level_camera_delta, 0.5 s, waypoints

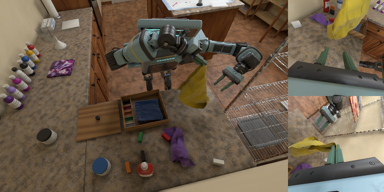R 244 434 474, 81 57 -14, 54 -82 -17, 2. L 421 672 526, -72 57 -38, -48 -1 88, 45. Base. Camera 1763, -4 82 57, 100 5 0

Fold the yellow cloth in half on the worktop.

R499500493528523496498 L500500500
